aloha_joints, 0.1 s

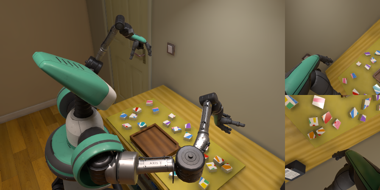R joints 97 33 -82 78 56 -80 -73, 676 -217 258, 68 -63 -37, 10 58 -81, 96, tips 15 -12 123, 24 105 124, 6 106 125, -10 40 66, -22 39 60. L joints 105 61 -43 99 80 -114 31, 436 319 475, 0 0 -100, -100 0 0, 96, tips 15 12 123, 24 -105 124, 6 -106 125, -10 -40 66, -22 -39 60. Torso joints 284. Base. Camera -35 -703 947, 35 76 -55, 90 -43 -2
[1.825, 1.058, -0.754, 1.734, 1.395, -1.986, 0.545, 1.00, 0.015, 0.012, 0.123, 0.024, -0.105, 0.124, 0.006, -0.106, 0.125, -0.010, -0.040, 0.066, -0.022, -0.039, 0.060, 1.690, 0.576, -1.426, 1.365, 0.984, -1.389, -1.275, 1.00, 0.015, -0.012, 0.123, 0.024, 0.105, 0.124, 0.006, 0.106, 0.125, -0.010, 0.040, 0.066, -0.022, 0.039, 0.060, 0.284, 0.000, 0.000, 0.000]

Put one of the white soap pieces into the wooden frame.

[1.829, 1.056, -0.754, 1.731, 1.395, -1.989, 0.545, 1.00, 0.015, 0.012, 0.123, 0.023, -0.106, 0.124, 0.006, -0.106, 0.125, -0.010, -0.040, 0.066, -0.022, -0.038, 0.061, 1.648, 0.562, -1.373, 1.260, 1.220, -1.426, -1.287, 1.00, 0.015, -0.012, 0.123, 0.023, 0.106, 0.124, 0.006, 0.106, 0.125, -0.010, 0.041, 0.066, -0.021, 0.039, 0.059, 0.283, 0.000, 0.000, 0.000]
